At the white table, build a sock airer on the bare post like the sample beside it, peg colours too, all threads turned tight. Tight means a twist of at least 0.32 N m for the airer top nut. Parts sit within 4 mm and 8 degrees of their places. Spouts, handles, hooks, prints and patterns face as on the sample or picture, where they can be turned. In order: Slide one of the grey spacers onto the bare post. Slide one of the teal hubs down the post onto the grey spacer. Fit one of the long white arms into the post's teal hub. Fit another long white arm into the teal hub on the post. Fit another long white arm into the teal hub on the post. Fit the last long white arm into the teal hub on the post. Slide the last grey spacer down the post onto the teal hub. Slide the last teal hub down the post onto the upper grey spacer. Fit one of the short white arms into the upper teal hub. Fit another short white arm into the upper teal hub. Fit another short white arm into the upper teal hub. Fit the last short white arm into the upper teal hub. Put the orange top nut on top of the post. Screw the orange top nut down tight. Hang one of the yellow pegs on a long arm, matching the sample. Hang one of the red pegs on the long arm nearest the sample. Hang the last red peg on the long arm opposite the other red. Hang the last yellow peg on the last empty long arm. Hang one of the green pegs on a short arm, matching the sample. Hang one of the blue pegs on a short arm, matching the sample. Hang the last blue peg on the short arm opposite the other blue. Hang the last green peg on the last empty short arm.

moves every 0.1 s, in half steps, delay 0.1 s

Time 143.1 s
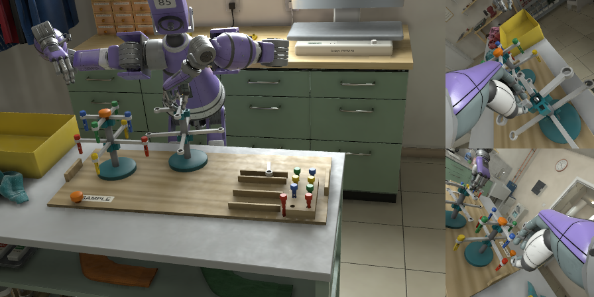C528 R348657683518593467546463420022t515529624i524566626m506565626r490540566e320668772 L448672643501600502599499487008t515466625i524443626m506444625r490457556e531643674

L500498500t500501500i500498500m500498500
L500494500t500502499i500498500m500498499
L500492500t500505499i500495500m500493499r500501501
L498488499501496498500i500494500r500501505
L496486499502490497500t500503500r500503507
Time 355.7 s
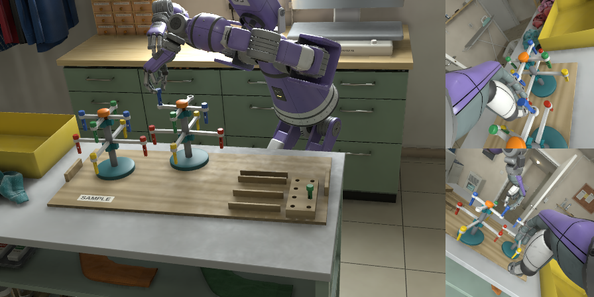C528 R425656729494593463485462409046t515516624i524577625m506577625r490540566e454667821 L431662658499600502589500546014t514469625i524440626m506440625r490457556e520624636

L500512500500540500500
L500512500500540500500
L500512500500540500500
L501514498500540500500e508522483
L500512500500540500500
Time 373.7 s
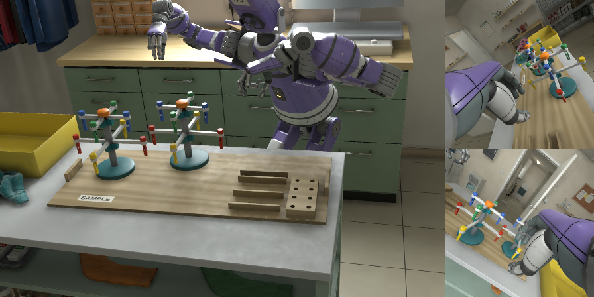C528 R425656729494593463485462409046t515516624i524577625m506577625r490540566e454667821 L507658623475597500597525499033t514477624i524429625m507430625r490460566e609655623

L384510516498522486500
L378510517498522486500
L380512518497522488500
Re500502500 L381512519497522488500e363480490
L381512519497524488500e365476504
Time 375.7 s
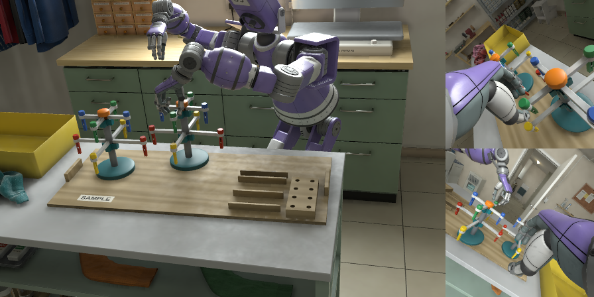C528 R425656729494593463485462409046t515516624i524577625m506577625r490540566e454668821 L444672632500600501591500458033t514477624i524429625m507430625r490460566e533649618

L500518500
L500510500
L500504500
hold
Lt501494500i500504500m500505500
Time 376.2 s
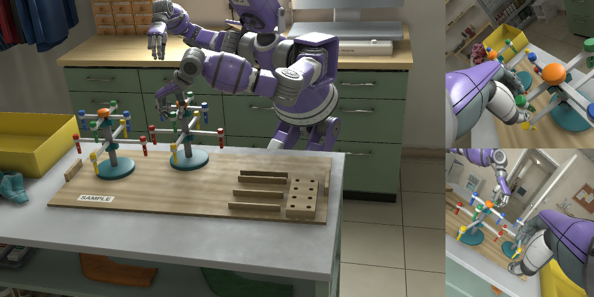C528 R425656729494593463485462409046t515516624i524577625m506577625r490540566e454668821 L444676632500600500591500458033t514477624i524429625m507430625r490460566e534652617

L500502500
Li500504500m500505500
Lt500496500i500504500m500505500
Lt500496500i500504500m500505500
Li500504500m500505500
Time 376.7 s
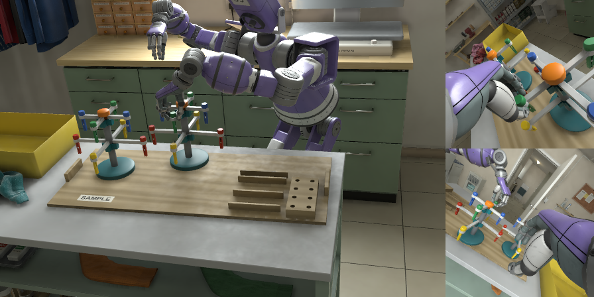C528 R425656729494593463485462409046t515516624i524577625m506577625r490540566e454668821 L444676632500600501591500458020t515471624i524434625m507436625r490460566e534652617

Lt500501500i500504500m499500500
Li500504500
Lt500497499i499500500m500503499
Lt500492498i499501499m500505498r500500499
Lt500491498i499502499r500500497
Li500504499m500505498
Lt501491498r500500497
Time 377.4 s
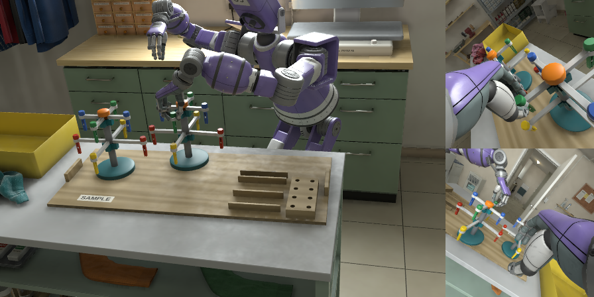C528 R425656729494593463485462409046t515516624i524577625m506577625r490540566e454668821 L444676632500600500591500458017t515470624i523437625m506438625r490460565e534652617

Lr500500497
Lm499506498
Lr500500497
Lt501491498r500499497
Li499504499
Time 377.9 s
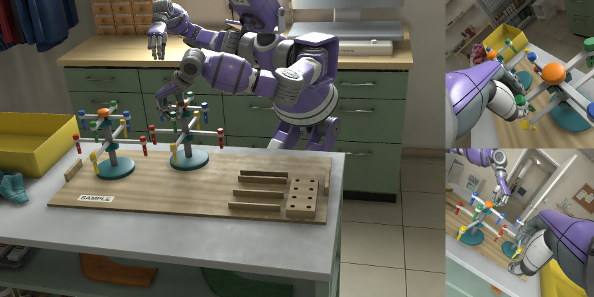C528 R425656729494593463485462409046t515516624i524577625m506577625r490540566e454668821 L444676632500600501591500458016t515469624i524438625m506438625r490460560e534652617

Lr500499498
Lt501490497r500499498
hold
Lt501489497r500499499
L501500498r500499499
hold
L503500500i499505498m500507497
Lt501495499i500502499m500503499
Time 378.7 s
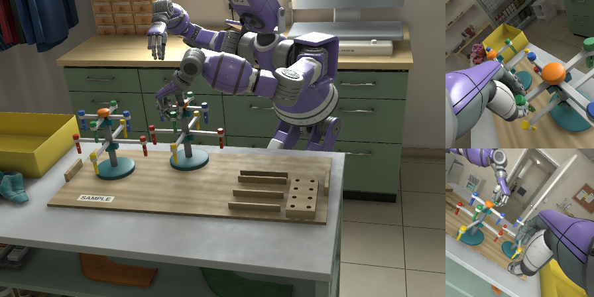C528 R425656729494593463485462409046t515516624i524577625m506577625r490540566e454668821 L444676632500600501591500458016t515469624i524438625m506438626r490457556e534652617

Lt500501500i500500501m500501500
Li500499500m500499500
Lt500502500i500498500m500498500
Lt500502500i500498500m500497500
Lt500503500i500497500m500497500
Lt500506500i500494500m500493500r500502504
Lr500503506
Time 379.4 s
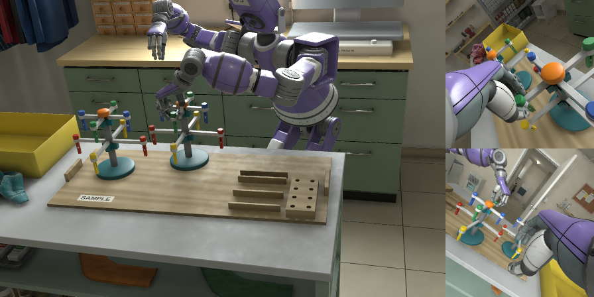C528 R425656729494593463485462409046t515516624i524577625m506577625r490540566e454668821 L444676632500600501591500458024t515473625i524434626m506434626r490457556e534652617

Lr500503507
Lr500501506
Lr500500504
Lm500501499r500499503
hold
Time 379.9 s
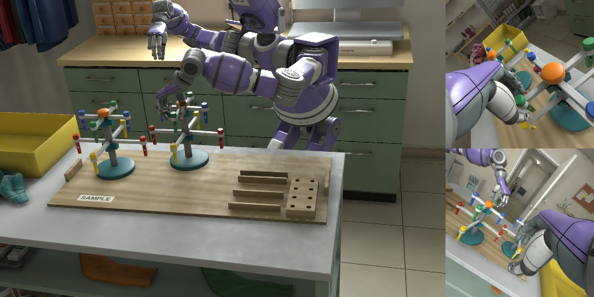C528 R425656729494593463485462409046t515516624i524577625m506577625r490540566e454668821 L444676632500600501591500458033t515477624i524430625m506429626r490460565e535652617

Lr500500501
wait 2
L500490500e504488501
L500472500
L500460500
L500458500
L500466500
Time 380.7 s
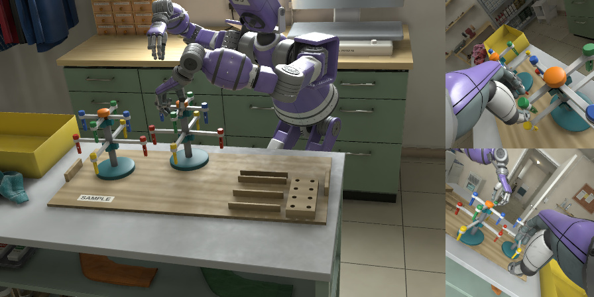C528 R425656729494593463485462409046t515516624i524577625m506577625r490540566e454667821 L445671632500600501591500459033t515477624i524430625m506430625r490460566e534649617

L500482500
hold
hold
R496508479506500499500t500502500i500498500m500498500 L522496497500496503500
R492518454510500497500t500505500i500495500m500495500 L549492491501490506500
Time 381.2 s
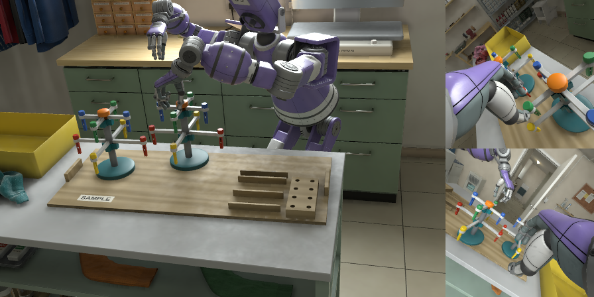C528 R425656729494593463485462409046t515516624i524577625m506577625r490540566e454667821 L444667632500600501591500458033t515477624i524430625m506430625r490460566e533646618

R489528427516498495500 L577488487503486510500
R487536410519498494500t500504500i500496500m500496500 L594486485504482511500e608506468
R486542402519500494500t500503500i499499500m500499500 L604482485506480512500
R488544399515500496500t501516497i499492499m500493498r500500498 L611480485506480512500
R490546396512500497500t500501500i500499500m500499500r500500501 L614482485504478511500
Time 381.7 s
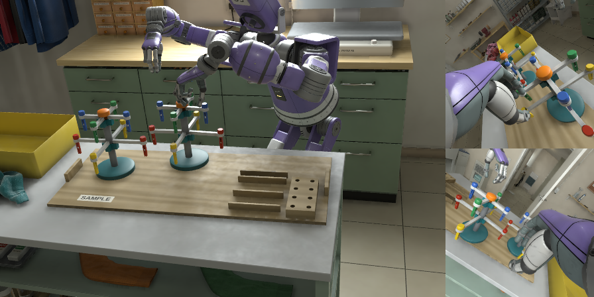C528 R422664711498597476484476404035t515521624i524572625m506572625r490540566e440658810 L463663629492600502595508471033t515477624i524430625m506430625r490460566e556648611

R493546395512500497500t501512498i499493499m500493499r500500499 L612484484503478512500
R494546398512500497500t500493501i500503500m500503501r500500501 L609486484503478512500
R492546397512500497500i500503501 L612488484503478512500
R494548398512502497500i501504501 L612490484502478514500
R495548399512502497500e468482396 L614490485502478514500
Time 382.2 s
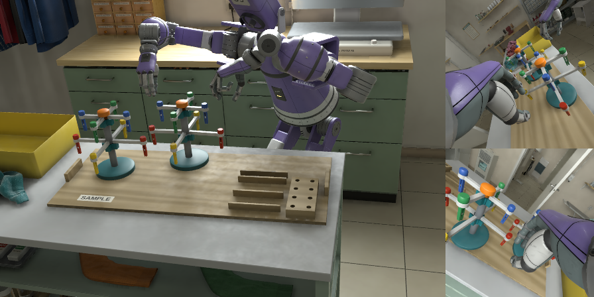C528 R421676685502599488484489402028t516526624i523569625m506569625r490540566e426651786 L492659626479598502597521491033t515477624i524430625m506430625r490460566e590653614

R495548406510500497500 L611494485500478513500
R494544418508500499500 L609494484500480513500
R495540439507500498500 L605496486500480510500
R497532460506500499500 L597496487500482510500e588514593
R497520480 L579496491498486509500
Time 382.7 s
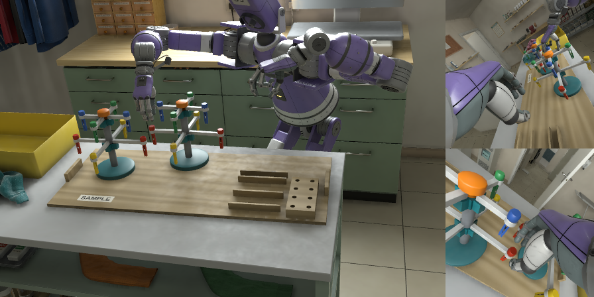C528 R420688663505600498484499401033t515523624i524571626m506571625r490540566e420649762 L520658622467594496594533509033t515477624i524430625m506430625r490460566e623656635

L555496493498490506500
L528498496500494503500
L510500497
hold
hold
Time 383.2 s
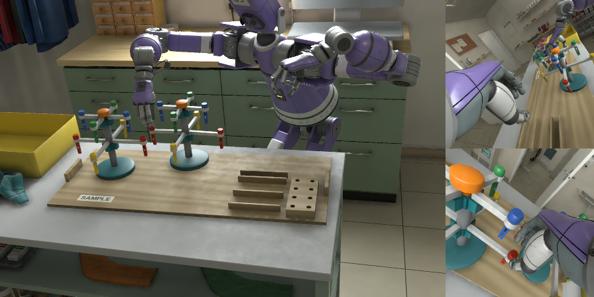C528 R420691660505600499484500401033t515523624i524571626m506571625r490540566e420650759 L533657620463593493591538517033t515477624i524430625m506430625r490460566e633658648

R502510501
R502520501498502499500
R500526503
R499524502
R502526501
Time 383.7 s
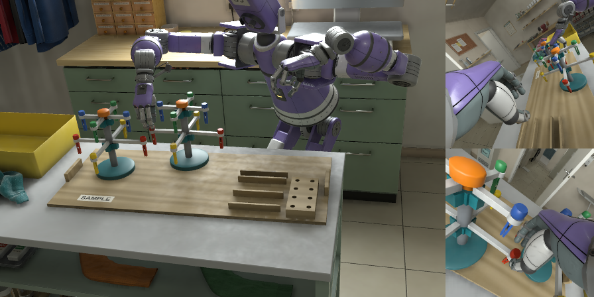C528 R420694661506600499483500401033t515523624i524571626m506571625r490540566e419651760 L533657620463593493591538517033t515477624i524430625m506430625r490460566e633658648

R501524498
R500518500
R500510500t500502501i500497500m500498501
R500504500t500504501i500495500m500496501e500496503
R500502500i500495500m500495500e500492503
